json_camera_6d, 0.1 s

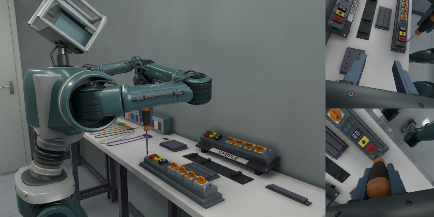R -67 43 1036, 1 98 18, -100 2 -6, 29. L -54 -63 1241, 38 83 -40, -83 11 -55, 50. Base. Camera 1288, -1 -98 -18
{"right": {"position": [-0.067, 0.043, 1.036], "rotation": [0.064, 0.182, -0.981, -0.998, 0.023, -0.061], "gripper": 0.029}, "left": {"position": [-0.054, -0.063, 1.241], "rotation": [0.416, -0.541, -0.731, -0.826, 0.112, -0.553], "gripper": 0.050}, "base": [0.000, 0.000, 0.000]}

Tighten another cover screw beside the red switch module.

{"right": {"position": [-0.068, 0.052, 1.037], "rotation": [0.168, 0.179, -0.970, -0.986, 0.042, -0.163], "gripper": 0.000}, "left": {"position": [-0.053, -0.064, 1.241], "rotation": [0.416, -0.541, -0.731, -0.826, 0.112, -0.553], "gripper": 0.050}, "base": [0.000, 0.000, 0.000]}
